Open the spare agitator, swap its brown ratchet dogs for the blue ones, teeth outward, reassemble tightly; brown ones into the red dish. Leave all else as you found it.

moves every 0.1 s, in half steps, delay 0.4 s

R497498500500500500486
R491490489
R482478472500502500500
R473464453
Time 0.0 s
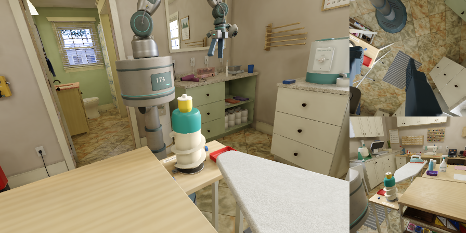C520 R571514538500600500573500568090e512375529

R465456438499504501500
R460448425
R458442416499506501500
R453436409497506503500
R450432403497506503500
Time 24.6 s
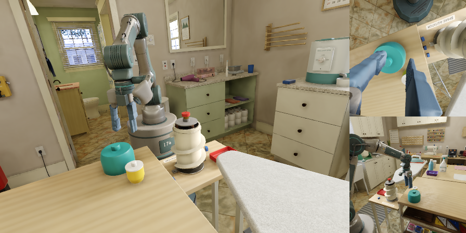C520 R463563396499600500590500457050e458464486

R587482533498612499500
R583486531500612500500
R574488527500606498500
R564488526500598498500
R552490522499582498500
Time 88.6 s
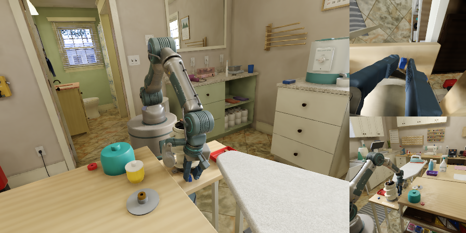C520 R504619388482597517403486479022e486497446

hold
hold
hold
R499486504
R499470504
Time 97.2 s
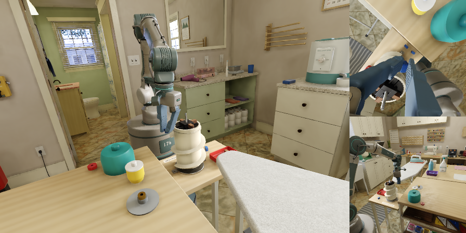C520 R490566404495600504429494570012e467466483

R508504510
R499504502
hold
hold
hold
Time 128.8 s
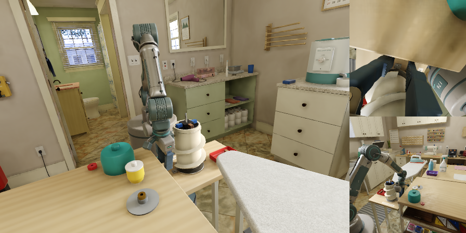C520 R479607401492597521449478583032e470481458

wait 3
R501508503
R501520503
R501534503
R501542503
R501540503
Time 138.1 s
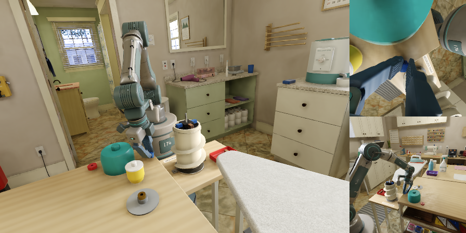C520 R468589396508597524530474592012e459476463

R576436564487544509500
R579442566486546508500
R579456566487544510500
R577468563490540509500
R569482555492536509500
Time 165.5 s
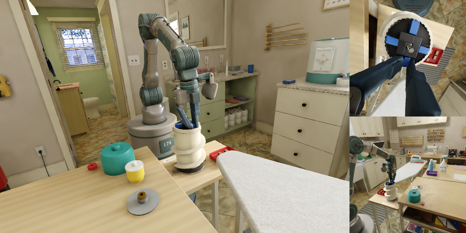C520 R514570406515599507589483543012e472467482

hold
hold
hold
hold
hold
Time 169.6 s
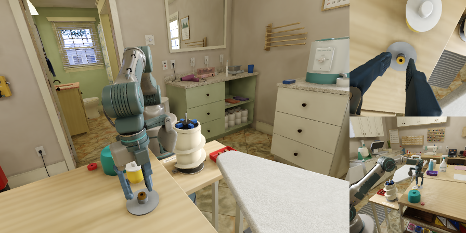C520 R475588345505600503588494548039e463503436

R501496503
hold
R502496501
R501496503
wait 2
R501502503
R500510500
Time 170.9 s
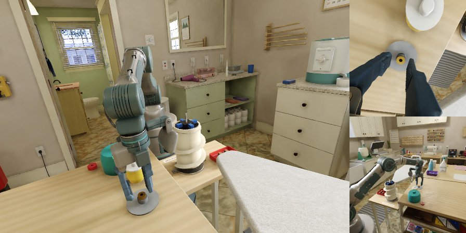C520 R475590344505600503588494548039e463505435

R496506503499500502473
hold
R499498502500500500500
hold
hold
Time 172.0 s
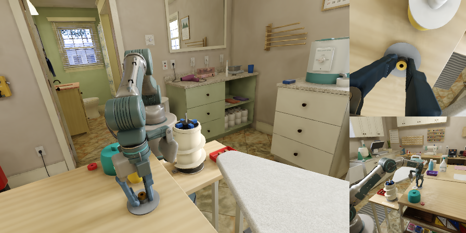C520 R474595344505600503588495548026e463506434

R537440558
R541436572
R543436580
R545434588
R547434594
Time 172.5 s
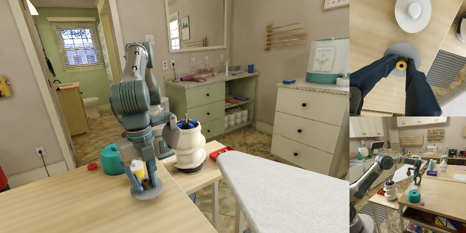C520 R479585351504600502588495548026e466494443

R549436599
R548440601
R547446603
R545450602
R543458596
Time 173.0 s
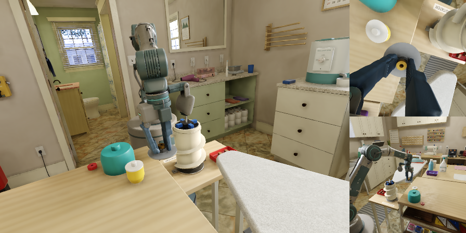C520 R491568373504600502588495548026e469476464

R540468590
R537480584
R533490577
R527498563
R520502547
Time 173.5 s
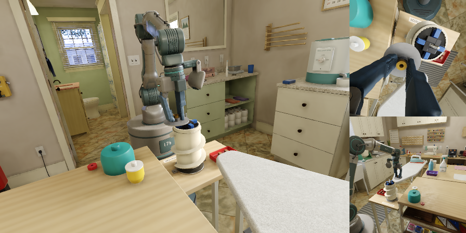C520 R504555402504600502588495548026e469465486

R511502526
hold
hold
hold
hold
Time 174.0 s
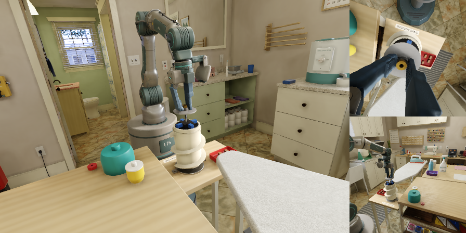C520 R511555416504600502588495548026e468462496

hold
R499502502
R500506500
R500508500
R499508502
R498508504
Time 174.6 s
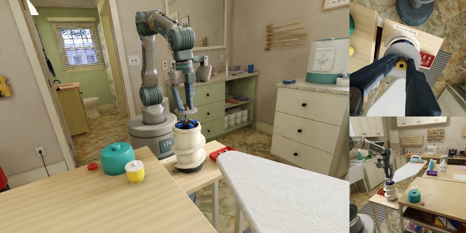C520 R511555416505600503588495548026e468462496

R499508502
R499508502
R501508503
R501508503
R501508503
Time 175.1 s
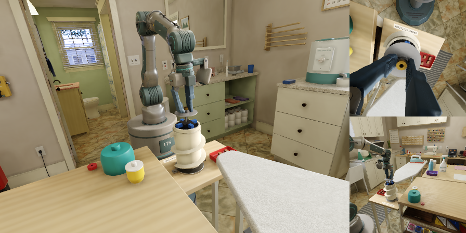C520 R510558416505600503588495548026e468462495

R501508503
R501508503
R501508503
R499508502
R499510502
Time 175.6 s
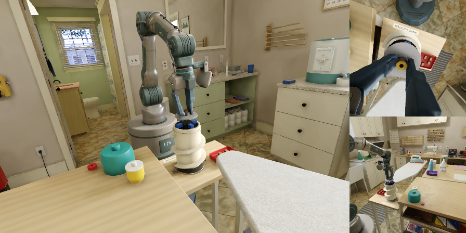C520 R511561416504600503588495548026e469462494

R498510504
R498510504
R499508502
R499508502
R499506502
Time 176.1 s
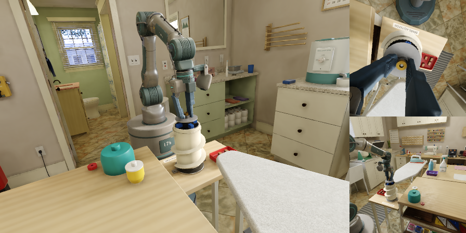C520 R511564416505600503588495548026e469463493

R499504502
R501504503
hold
hold
R499498502
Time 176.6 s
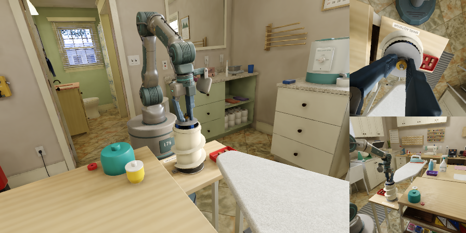C520 R510567416505600503588495548026e470463492

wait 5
R500492504
R500486504
R501474503
R499464502
R499458502
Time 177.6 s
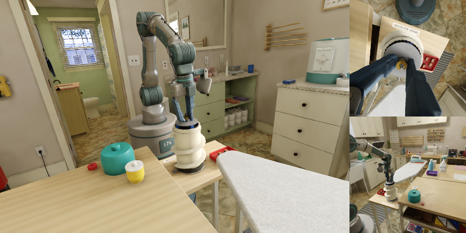C520 R510566416505600503588495548026e470463492

R499458502
R499464502
R499476502
R501486503
R501494503
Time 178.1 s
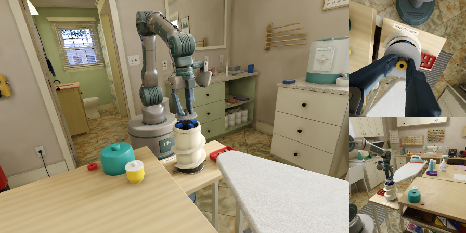C520 R510558416505600503588495548026e468462495

hold
hold
hold
hold
R499498502
hold
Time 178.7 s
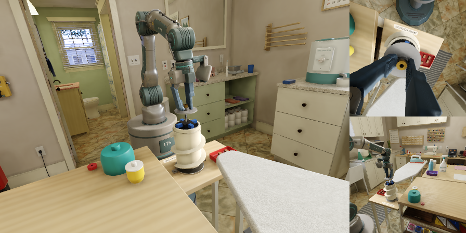C520 R510555416505600503588495548026e468462496

R497498501
hold
R499498502
hold
R501498503
R501502503
R501506503
R501508503
R501508503
R498508504
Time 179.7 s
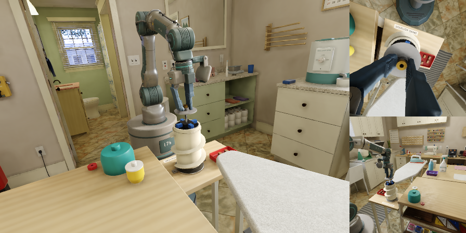C520 R510555416505600503588495548026e468462496

R498508504
R499508502
R501510503
R501510503
R499508502
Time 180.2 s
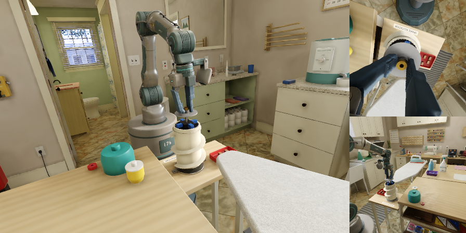C520 R510558416505600503588495548026e468462495

R499506502
R501506503
R501508503
R499510502
R499510502
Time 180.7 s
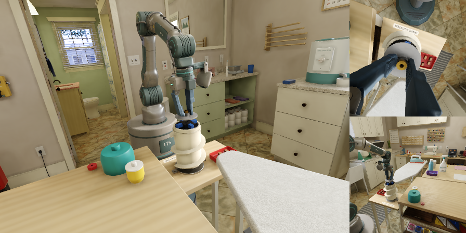C520 R511561416505600503588495548026e469462494

R498508504
R498508504
R499508502
R499508502
R501508503
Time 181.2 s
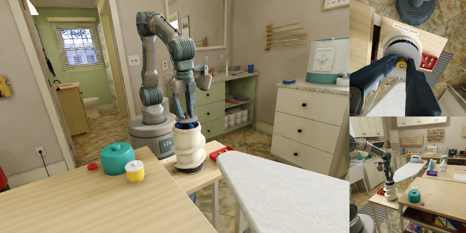C520 R510565416505600503588495548026e469463493

R501506503
R499498502
hold
hold
hold
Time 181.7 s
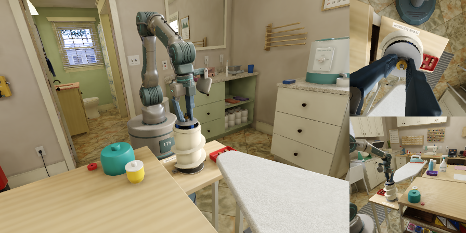C520 R510567416505600503588495548026e470463492

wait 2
R501496503
R501492503
R499486502
R499474502
R499464502
R501458503
R500458504
R499464502
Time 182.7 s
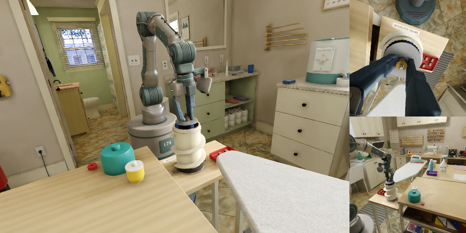C520 R510565416505600503588495548026e469463493

R499476502
R499486502
hold
hold
hold
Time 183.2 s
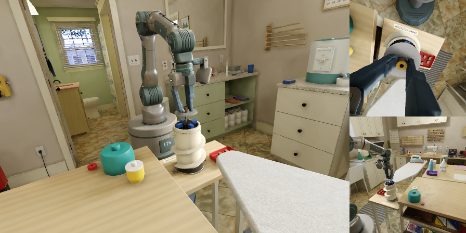C520 R510556416505600503588495548026e468462496

hold
R499502502
R499506502
R499508502
R501508503
R501508503497500501500
R499508502
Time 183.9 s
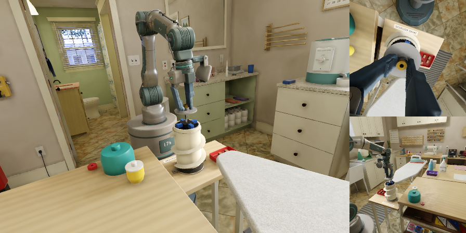C520 R510555416505600503588495548026e468462496

R499506502
R499508502
R499510502
R499508502
R501506503
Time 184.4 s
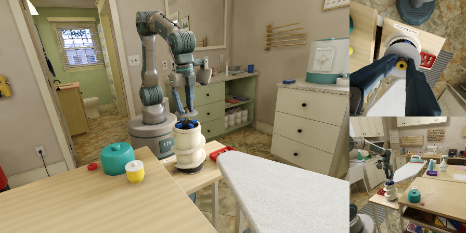C520 R511558416504600502588495548026e468462495

R501508503
R499508502
R499508502
R498508504
R498510504
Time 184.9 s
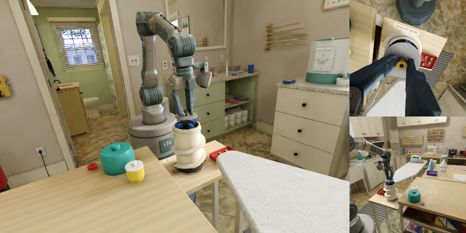C520 R511561416504600502588496548026e469462494

R499510502
R499508502
R499508502
R499508502
R501506503
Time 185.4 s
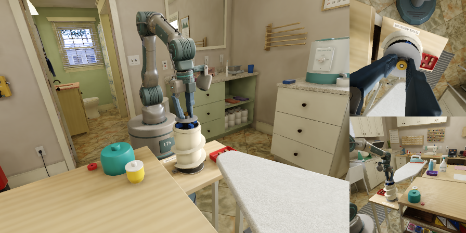C520 R510564416504600502588495548026e469463493

R501504503
R500504504
hold
R499498502
hold
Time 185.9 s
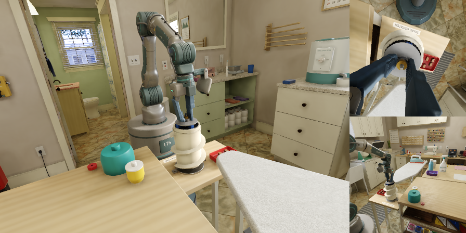C520 R510567415504600502588495548026e470463492

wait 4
R498492504
R498486504
R499474502
R501464503
R501458503
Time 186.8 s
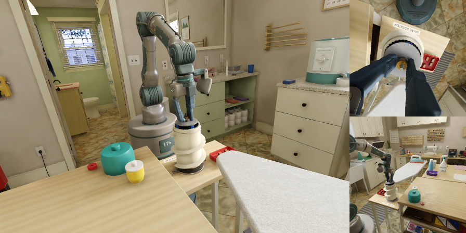C520 R510567415504600502588495548026e470463493

R499458502
R499464502
R499474502
hold
hold
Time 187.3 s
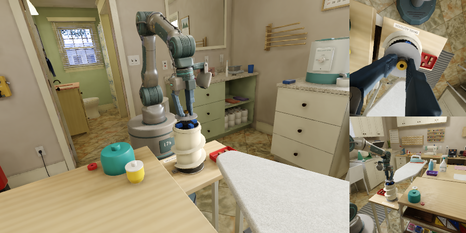C520 R510559416504600502588496548026e468462495

hold
hold
hold
hold
R500504504503500499500
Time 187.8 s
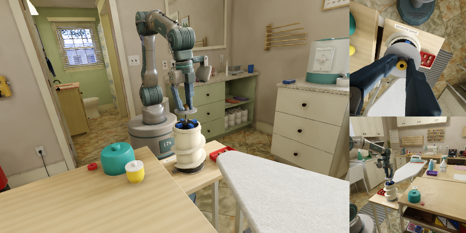C520 R510555415504600502588495548026e468462496

R500508504
R499510502
R499508502
R499508502
R501508503
R501508503
R499508502
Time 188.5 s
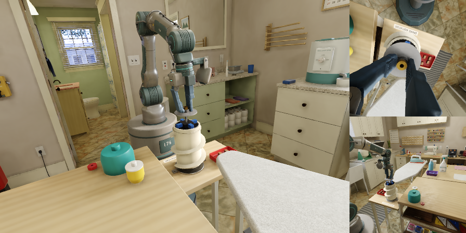C520 R510558416505600503588495548026e468462495

R499508502
R498508504
R500508504
R501508503
R499508502
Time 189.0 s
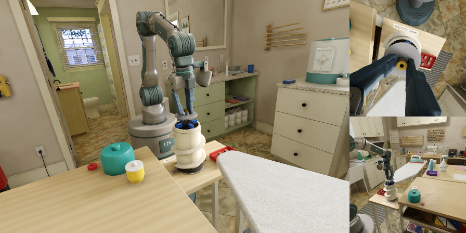C520 R510560415505600503588495548026e469462494

R499508502
R499508502
R498510504
R498510504
R499508502
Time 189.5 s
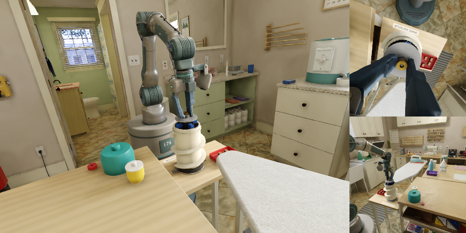C520 R510563416505600503588495548026e469463493

R501506503
R501506503
R501504503
R499502502
hold
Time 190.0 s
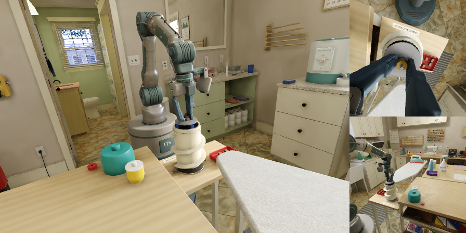C520 R510566416505600503588495548026e470463492

hold
R499498502
hold
hold
hold
hold
hold
R499498502500500500513
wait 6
